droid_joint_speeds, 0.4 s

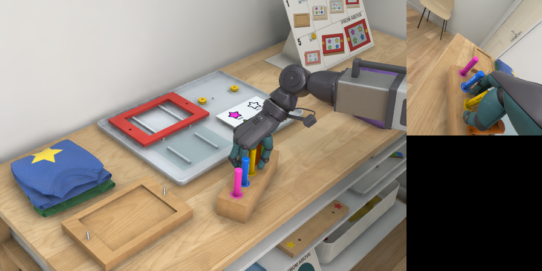R joints -15 84 90 33 -66 -65, 618 260 72, 0 0 -100, 33 94 0, 37, tips 15 21 122, 23 74 124, 6 74 123, -9 31 78, -18 32 70. Torso joints 590. Base. Camera -2 1056 842, 58 -59 -56, -70 -71 3

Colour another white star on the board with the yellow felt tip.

[0.00, 0.00, 0.000, 0.00, 0.00, 0.00, 0.89, 0.004, 0.024, 0.000, -0.002, -0.024, -0.002, -0.002, -0.030, -0.002, 0.000, 0.000, 0.000, 0.000, 0.000, 0.000, 0.000, 0.000, 0.000, 0.000]
